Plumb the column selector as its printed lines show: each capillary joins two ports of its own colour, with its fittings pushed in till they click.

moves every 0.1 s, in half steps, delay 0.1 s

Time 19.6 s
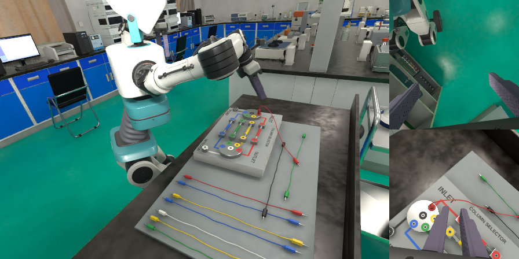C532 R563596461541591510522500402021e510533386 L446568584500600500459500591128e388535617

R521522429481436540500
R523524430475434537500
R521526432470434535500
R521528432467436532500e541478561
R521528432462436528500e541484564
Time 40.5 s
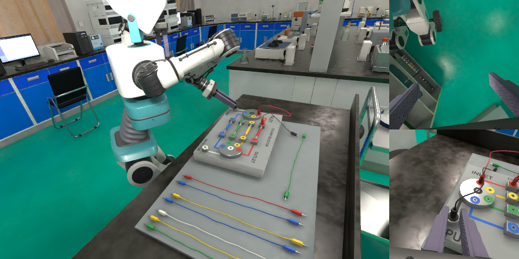C532 R541621500579558482477500403021e525539464 L446568584500600500459500591128e388535616

R465454508e483464512
R463424506502496507500e474422489
R476408499502488516500e479404444
R503416483503474531500e486400367
R525434471504460545500e485418305
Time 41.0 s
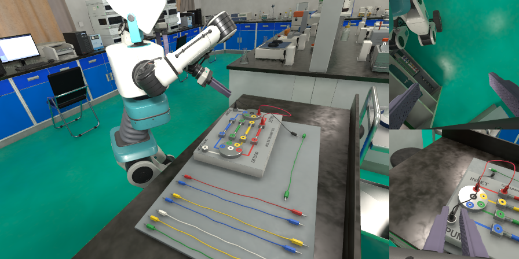C532 R535602500573568490487499401021e520519451 L446568585500600500459500591128e388535617

R536454468501450548500e490472288
R540474467498444545500e495530309
R545488465492444543500
R546492464488444538500
R547496462482444539500
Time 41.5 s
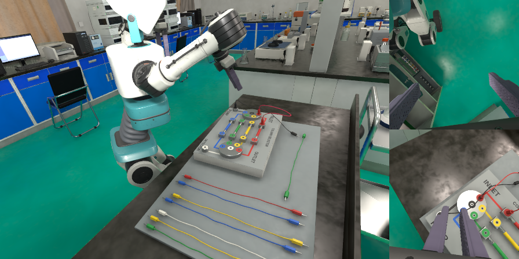C532 R544595492540591514532500405021e518521411 L447568584500600500459500591128e388535616

R549500461478442537500
R549502461472440534500
R547502460469438532500
R549500461467438529500
R550500459462438525500
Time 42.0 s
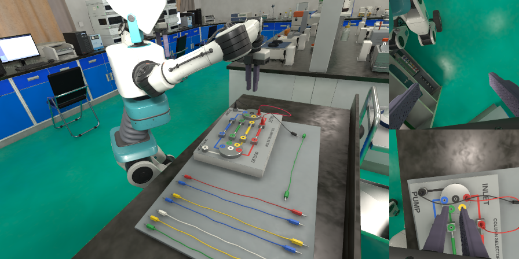C532 R558595481501600502577500436021e523529410 L446568584500600500459500591128e388535616

R553500457464436518500
R557500455469432509500
R560502452480430503500e503500528
R561504451490426499500
R561510451497424497500
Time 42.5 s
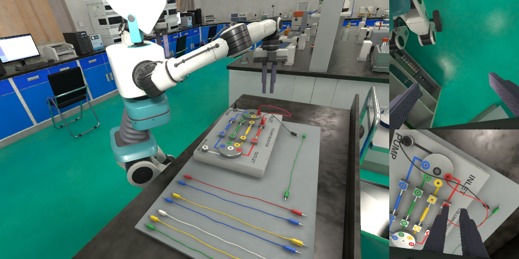C532 R572595469497597475600501493021e527531427 L446568585500600500459500591128e388535616

R560518452500424497500
R559530454500426500500
R556538457500426500500
R552552458500432500500
R550566459500442500500
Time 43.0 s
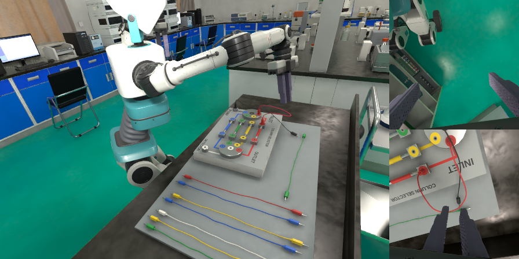C532 R588603456515597479580500559021e527535417 L447568584500600500459500591128e388535616

R543568467499460499500
R533558474500482497500
R519536483501494499500
R507514493
hold
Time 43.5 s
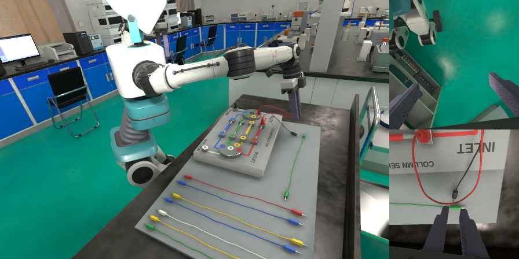C532 R597617449520597484563500577021e528544411 L447568584500600500459500591128e388535616

hold
hold
hold
hold
hold
R500532500503504503500
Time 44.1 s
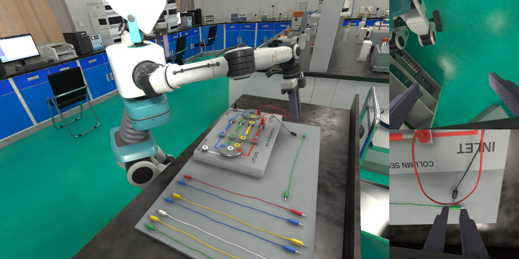C532 R597617449520597484563500577021e527544410 L446568584500600500459500591128e388535616

R500562500503508506500
R500572500503508506500
R499562501504504504500
R497550500
R499538501
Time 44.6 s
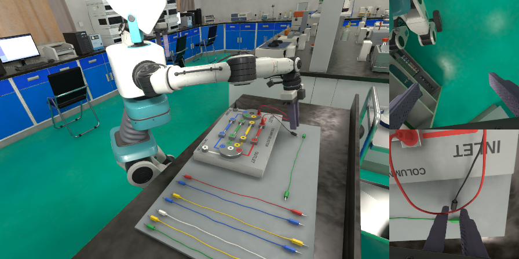C532 R597630449516598485567500574021e529550412 L447568584500600500459500591128e388535616

R500526500
R500516500
hold
hold
R500500500500502500479
